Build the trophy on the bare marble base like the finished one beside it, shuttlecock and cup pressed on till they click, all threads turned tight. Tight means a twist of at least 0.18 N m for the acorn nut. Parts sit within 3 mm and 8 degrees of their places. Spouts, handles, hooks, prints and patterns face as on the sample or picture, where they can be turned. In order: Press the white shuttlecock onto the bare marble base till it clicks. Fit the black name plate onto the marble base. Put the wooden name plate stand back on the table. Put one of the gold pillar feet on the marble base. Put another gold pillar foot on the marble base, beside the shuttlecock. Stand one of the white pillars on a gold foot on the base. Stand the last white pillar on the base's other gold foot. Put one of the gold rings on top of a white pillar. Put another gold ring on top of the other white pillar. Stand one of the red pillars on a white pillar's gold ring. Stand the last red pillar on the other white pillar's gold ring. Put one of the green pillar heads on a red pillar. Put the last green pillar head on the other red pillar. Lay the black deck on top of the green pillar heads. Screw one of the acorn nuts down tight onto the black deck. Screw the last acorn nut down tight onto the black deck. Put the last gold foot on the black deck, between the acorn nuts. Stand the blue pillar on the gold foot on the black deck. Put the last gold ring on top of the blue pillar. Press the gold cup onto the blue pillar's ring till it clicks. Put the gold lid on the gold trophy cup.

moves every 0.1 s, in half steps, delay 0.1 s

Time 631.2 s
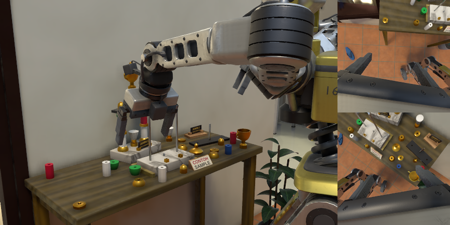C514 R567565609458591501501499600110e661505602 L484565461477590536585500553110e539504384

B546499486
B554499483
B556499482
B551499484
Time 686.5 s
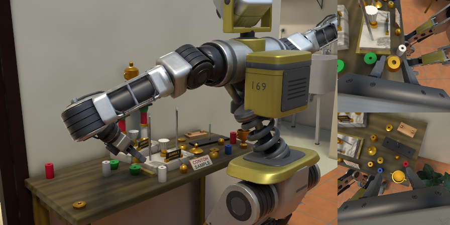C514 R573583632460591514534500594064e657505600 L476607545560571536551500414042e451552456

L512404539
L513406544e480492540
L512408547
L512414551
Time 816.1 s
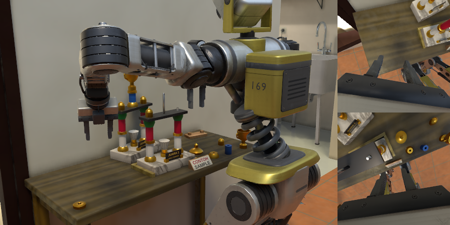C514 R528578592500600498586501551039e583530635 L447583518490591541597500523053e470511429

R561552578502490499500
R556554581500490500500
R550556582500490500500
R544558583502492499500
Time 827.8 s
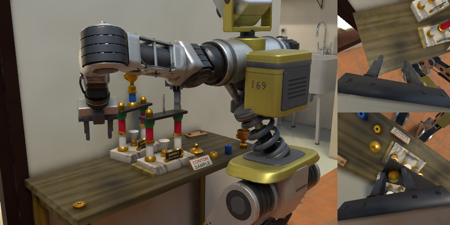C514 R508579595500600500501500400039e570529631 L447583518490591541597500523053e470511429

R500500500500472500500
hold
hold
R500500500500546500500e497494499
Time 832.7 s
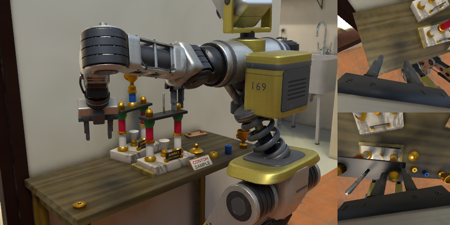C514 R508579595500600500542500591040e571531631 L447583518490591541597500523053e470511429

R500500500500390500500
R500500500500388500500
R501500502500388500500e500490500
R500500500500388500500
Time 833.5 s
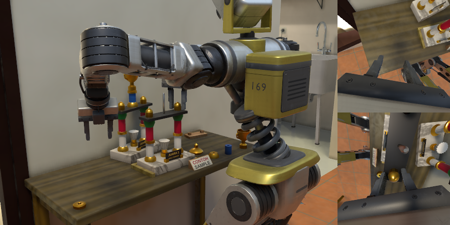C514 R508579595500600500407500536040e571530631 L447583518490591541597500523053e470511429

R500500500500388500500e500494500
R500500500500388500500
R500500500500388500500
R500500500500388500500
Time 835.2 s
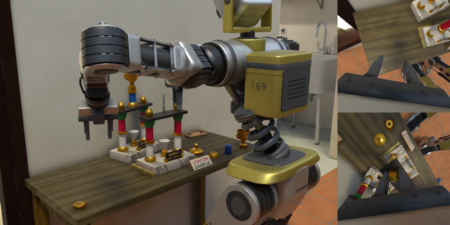C514 R508579595500600500528500404025e570529631 L447583518490591541597500523053e470511429

R500500500500610500500
R500500500500612500500
R500500500500612500500e500500500
R500500500500612500500
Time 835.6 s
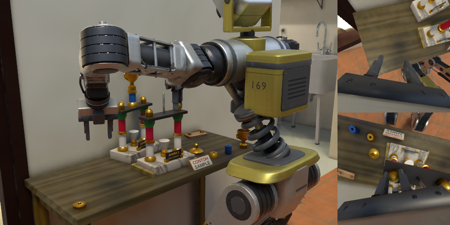C514 R508580595500600500450500413025e570529631 L447583518490591541597500523053e470511429

R500500500500612500500
R500500500500612500500e500500500
R500500500500612500500
R500500500500612500500
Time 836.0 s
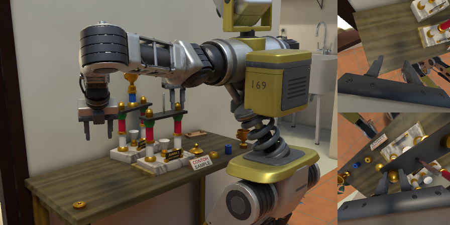C514 R508580595500600500403500477025e570529631 L447583518490591541597500523053e470511429

R500500500500612500500
R500500500500612500500e500498500
R500500500500612500500
R500500500500612500500
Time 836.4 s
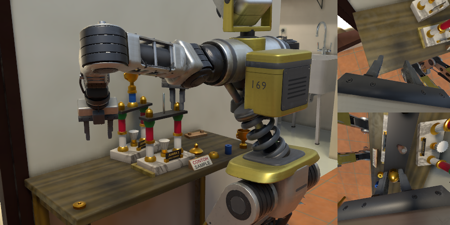C514 R508580595500600500417500556025e570530631 L447583518490591541597500523053e470511429

R500500500500612500500
R500500500502612499500e501494502
R500500500502612499500
R500500500500612500500
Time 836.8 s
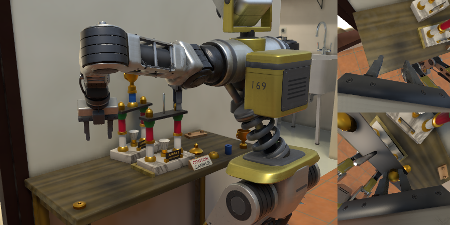C514 R508580595500600500485500599025e570530631 L447583518490591541597500523053e470511429

R500500500500612500500
R500500500500612500500
R500500500500612500500
R500500500500610500500e500498500
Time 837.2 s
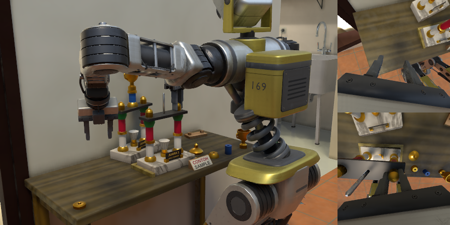C514 R508580595500600500562500578025e571531631 L447583518490591541597500523053e470511429

R500500500500612500500
R500500500500612500500
R500500500500612500500
R500500500500612500500
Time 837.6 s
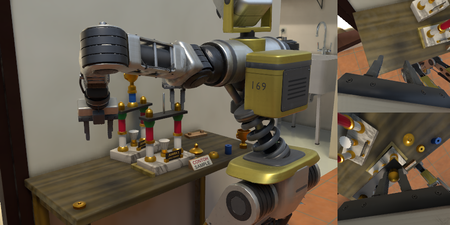C514 R508580595500600500600500508025e571531631 L447583518490591541597500523053e470511429

R500500500500608500500e500498500
R500500500500598500514
R500500500500566500500
R500500500499530498500
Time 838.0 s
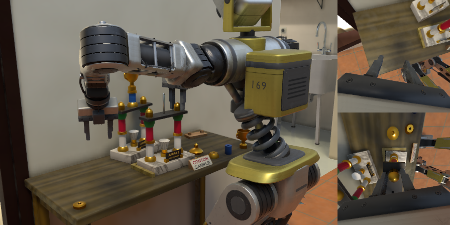C514 R508580595500600500579500439039e571531631 L447583518490591541597500523053e470511429

hold
hold
hold
hold
R500500500501454502500
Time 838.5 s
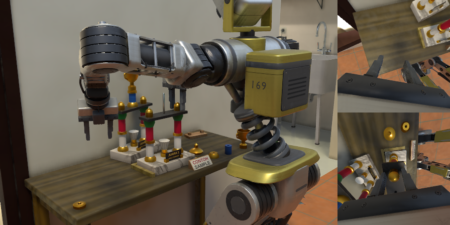C514 R508580595500600500574500433039e570532631 L447583518490591541597500523053e470511429

R500500500500408500500
R500500500500390500500
R499500498500390500500e501492502
R500500500500388500500
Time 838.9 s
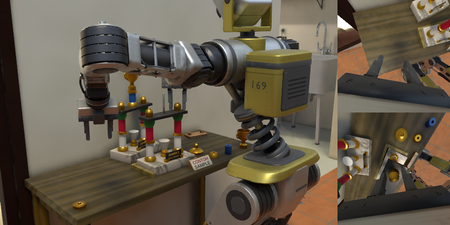C514 R508580595500600500599500490039e570532631 L447583518490591541597500523053e470511429

R500500500500388500500
R500498500500388500500
R500500500500388500500
R500500500500388500500e500494500
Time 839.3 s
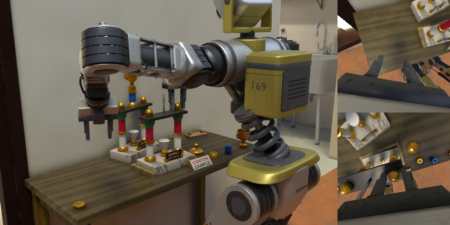C514 R508580595500600500581500558039e570531631 L447583518490591541597500523053e470511429

R500500500500388500500
R500500500500388500500
R500500500500388500500
R500500500500390500500
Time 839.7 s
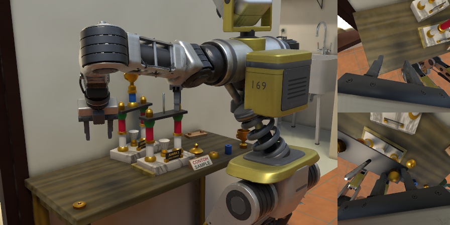C514 R508580595500600500502500600039e570530631 L447583518490591541597500523053e470511429

R500500500500390500500e497492499
R500500500500388500500
R500500500500388500500
R500500500500388500500
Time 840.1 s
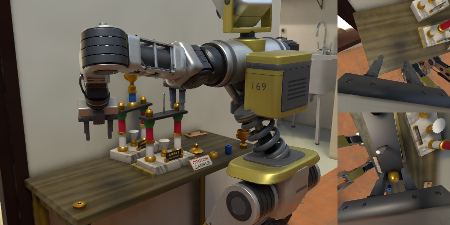C514 R508580595500600500429500570039e570530631 L447583518490591541597500523053e470511429

R500500500500388500500
R500500500500388500500e500496500
R500500500500388500500
R500500500500388500500
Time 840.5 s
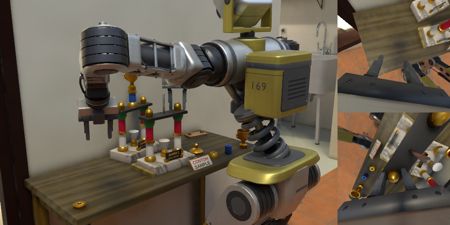C514 R508580595500600500400500495039e570530631 L447583518490591541597500523053e470511429

R500500500500388500500
R500500500500388500500e504494502
R500500500500388500500
R500500500500388500500
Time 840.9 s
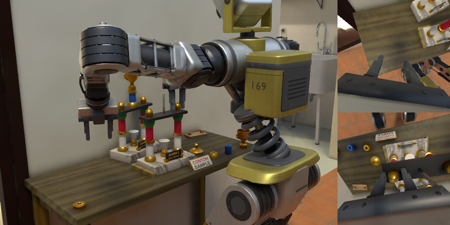C514 R508580595500600500436500423039e570529631 L447583518490591541597500523053e470511429

R500500500500390500500
R500500500500392500500
R500500500498400501461
R500500500498436501500e500494500
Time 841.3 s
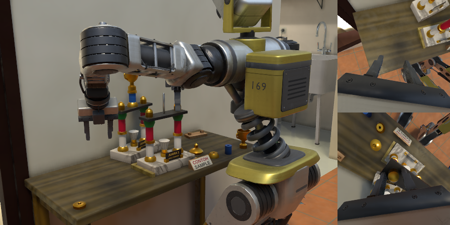C514 R508580595500600500510500401039e570529631 L447583518490591541597500523053e470511429

R500500500500472500500
hold
hold
hold
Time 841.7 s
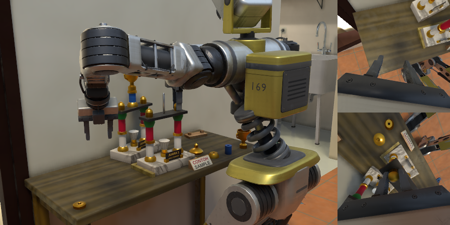C514 R508580595500600500531500405025e571529631 L447583518490591541597500523053e470511429

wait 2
R500500500500546500500
R500500500500590500500
R500500500500610500500
R500500500500612500500
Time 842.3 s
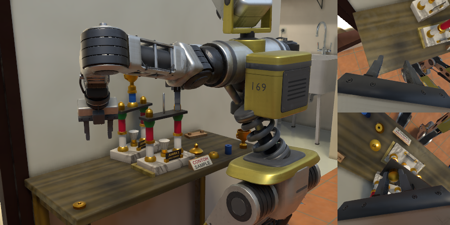C514 R508580595500600500489500401025e571529631 L447583518490591541597500523053e470511429

R500500500500612500500e500496500
R500500500500612500500
R500500500500612500500
R500500500500612500500
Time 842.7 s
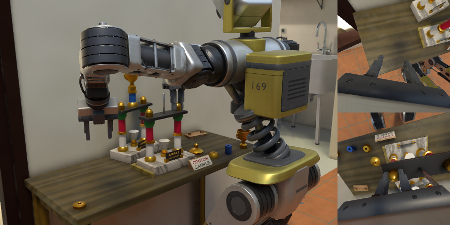C514 R508580595500600500420500440025e571529631 L447583518490591541597500523053e470511429

R500500500500612500500
R500500500500612500500e500498500
R500500500500612500500
R500500500500612500500
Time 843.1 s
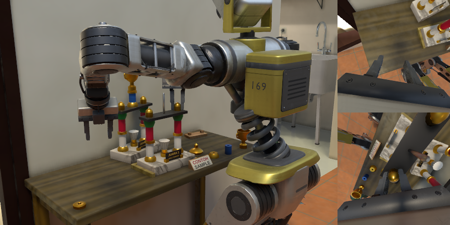C514 R508580595500600500400500508025e571530631 L447583518490591541597500523053e470511429

R500500500500612500500
R500500500500612500500e500500500
R500500500500612500500
R500500500500612500500
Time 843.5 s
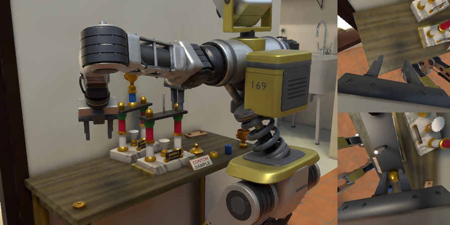C514 R508580595500600500447500585025e571530631 L447583518490591541597500523053e470511429

R500500500500612500500e500500500
R500500500500612500500
R500500500500612500500
R500500500500612500500
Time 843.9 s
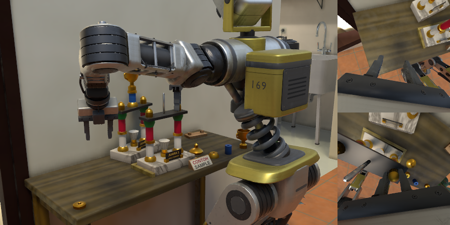C514 R508580595500600500526500597025e570530631 L447583518490591541597500523053e470511429

R500500500500612500500e497498499
R500500500500612500500
R500500500500612500500
R500500500500612500500
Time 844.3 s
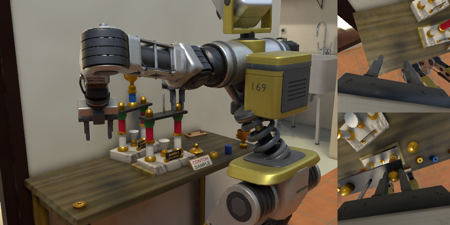C514 R508580595500600500588500547025e570531631 L447583518490591541597500523053e470512429

R500500500500612500500
R500500500500610500500e500496500
R500500500500608500500
R500500500500600500514
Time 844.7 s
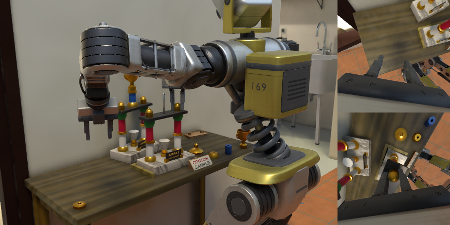C514 R508580595500600500595500468025e570531631 L447583518490591541597500523053e470511429

R500500500500566500500
R500500500500528500500
R500500500500508500500
hold
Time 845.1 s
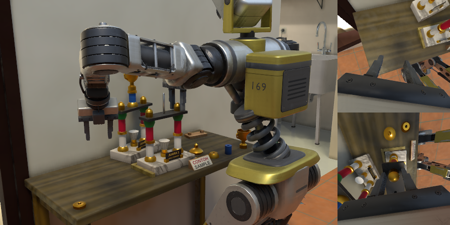C514 R508580595500600500574500433039e570532631 L447583518490591541597500523053e470511429

hold
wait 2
R500500500500454500500
R500500500500408500500
R500500500500390500500
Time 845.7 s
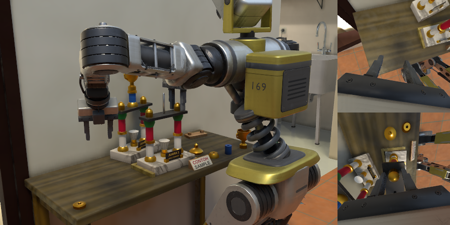C514 R508580595500600500582500443039e570532631 L447583518490591541597500523053e470511429

R500500500500388500500e500494500
R500500500500388500500
R500500500500388500500
R500500500500388500500
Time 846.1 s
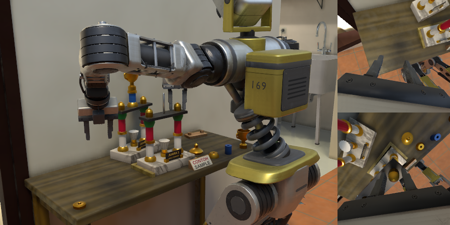C514 R508580595500600500599500511039e570531631 L447583518490591541597500523053e470511429

R500500500500388500500e497494499
R500500500500388500500
R500498500500388500500
R500498500500388500500
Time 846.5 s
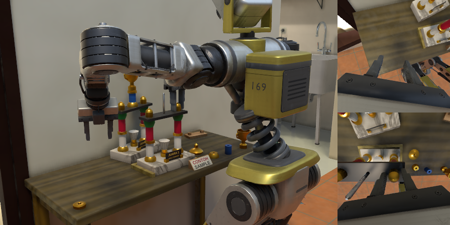C514 R508580595500600500551500586039e570531631 L447583518490591541597500523053e470511429

R500502500500388500500e500494500
R500502500500390500500
R500500500500390500500
R500500500500388500500
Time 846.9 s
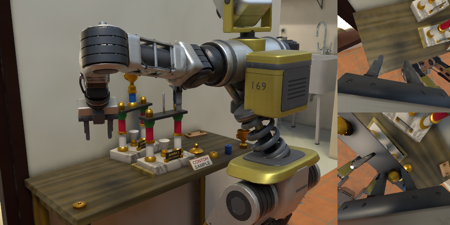C514 R508580595500600500472500596039e571530631 L447583518490591541597500523053e470511429

R500500500500388500500
R500500500500388500500
R500500500500388500500e500494500
R500500500500388500500
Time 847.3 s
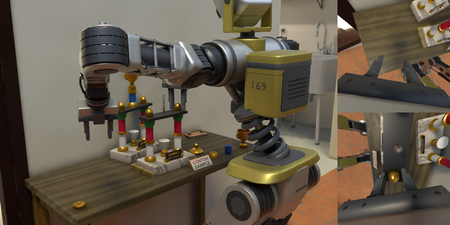C514 R508580595500600500411500545039e571530631 L447583518490591541597500523053e470511429

R500500500500388500500
R500500500500388500500
R500500500500388500500
R500500500500388500500e497492499
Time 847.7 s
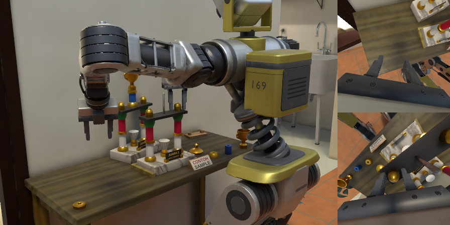C514 R508580595500600500406500465039e570530631 L447583518490591541597500523053e470511429

R500500500500388500500
R500498500501388502500
R500498500501390502500
R500500500500392500500
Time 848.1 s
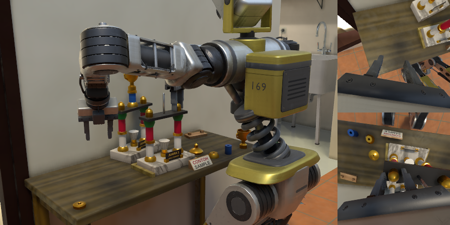C514 R508580595500600500462500407039e570529631 L447583518490591541597500523053e470511429

R500500500499402498461
R500500500500436500500e500494500
R500500500500470500500
hold
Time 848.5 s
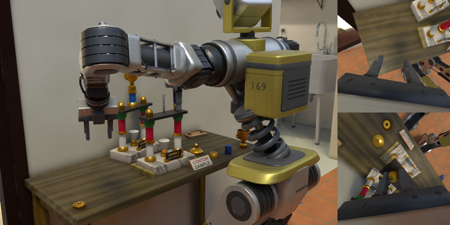C514 R508580595500600500527500404026e570529631 L447583518490591541597500523053e470511429

hold
hold
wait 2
R500500500500544500500
R500500500500590500500
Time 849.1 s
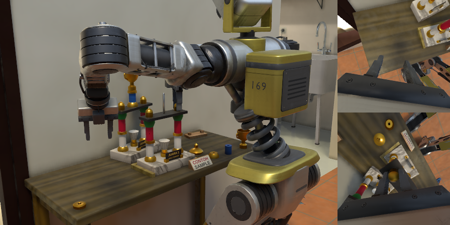C514 R508580595500600500531500405025e570529631 L447583518490591541597500523053e470511429

R500500500500608500500
R500500500500608500500e500500500
R500500500500608500500
R500500500500608500500
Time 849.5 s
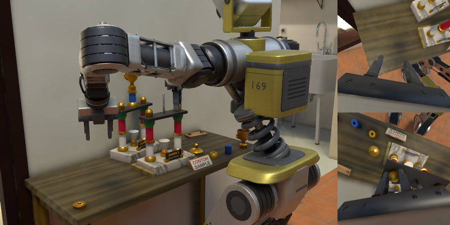C514 R508580595500600500471500404025e570529631 L447583518490591541597500523053e470511429

R500500500500608500500e500500500
R500500500500610500500
R500500500500610500500
R500500500500608500500
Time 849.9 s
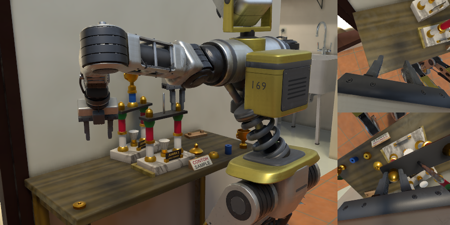C514 R508580595500600500411500454025e571529631 L447583518490591541597500523053e470511429

R500500500500608500500e500498500
R500500500500608500500
R500500500500610500500
R500500500500610500500
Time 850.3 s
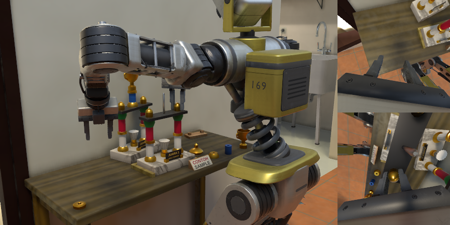C514 R508580595500600500409500541025e571530631 L447583518490591541597500523053e470511429

R500500500500608500500e500498500
R500500500500608500500
R500500500500608500500
R500500500500608500500
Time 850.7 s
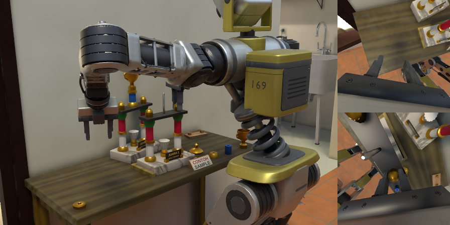C514 R508580595500600500466500594025e571530631 L447583518490591541597500523053e470511429

R500500500500610500500e497496499
R500500500500606500500
R500500500500588500500
R500500500500570500500
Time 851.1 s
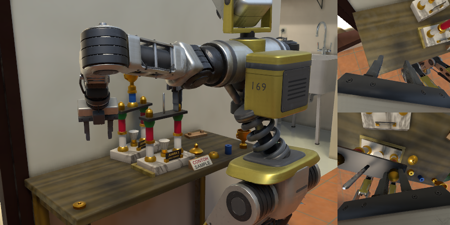C514 R508580595500600500543500590025e571530631 L447583518490591541597500523053e470511429

R500500500500560500500
R500500500500554500500
R500500500500552500500
R500500500500552500500
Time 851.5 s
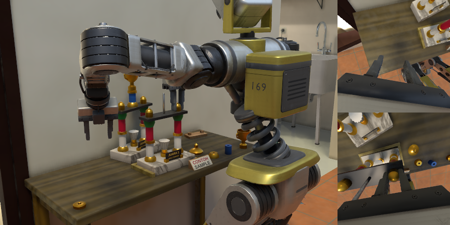C514 R508580595500600500579500561025e571531631 L447583518490591541597500523053e470511429

R500500500500554500500
R500500500500554500500
R500500500500554500500
R500500500500552500500e500496500
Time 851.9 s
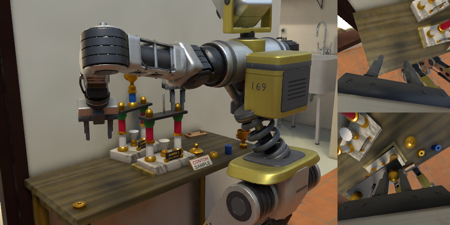C514 R508580595500600500596500528025e570532631 L447583518490591541597500523053e470511429

R500500500500498500500
hold
hold
hold
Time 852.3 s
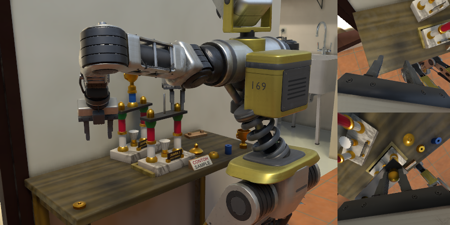C514 R508580595500600500598500519025e570531631 L447583518490591541597500523053e470511429

hold
hold
R503500501500506500500
R503500501500514500500
